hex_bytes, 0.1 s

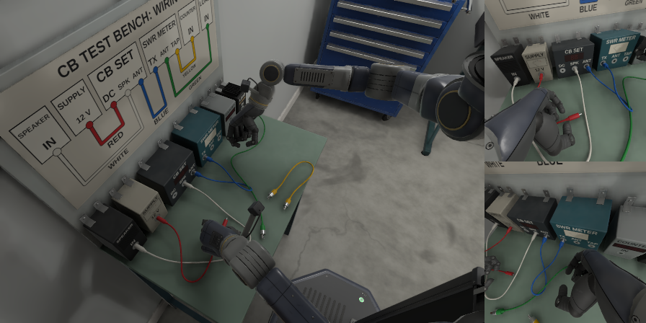R 2 653 540, 10 70 -71, -81 47 35, 12, tips 18 28 106, 17 66 108, 7 44 74, -10 40 66, -21 39 60. L -51 713 306, 17 87 46, 94 0 -34, 10, tips 17 -29 106, 17 -65 107, 7 -43 74, -10 -40 66, -21 -39 59. Base. Camera 1602, 0 80 60, 100 1 0

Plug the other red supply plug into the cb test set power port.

800800800800800800DFC80080080080080080080080080080080080080080080080D7E9838800800800E41800800800800800800800800800800800800800800800800800800
